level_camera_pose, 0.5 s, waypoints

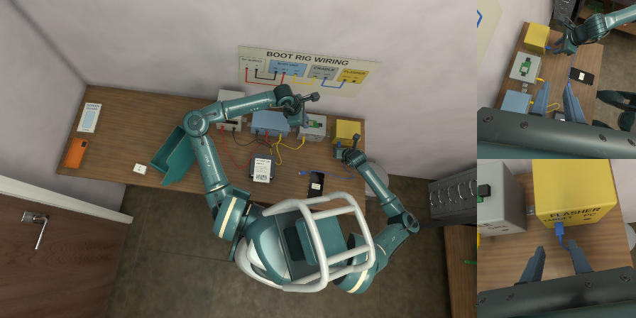R 501 1248 464, 4 86 52, 100 -1 -4, 41. L 267 965 473, 55 83 -5, -9 1 -100, 24. Base. Camera 1322, 0 95 32, 100 0 0
R625812366504586552600499496041 L567741368555583495491501400024 B500500500

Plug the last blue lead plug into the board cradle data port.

R610810354474586543585499553041
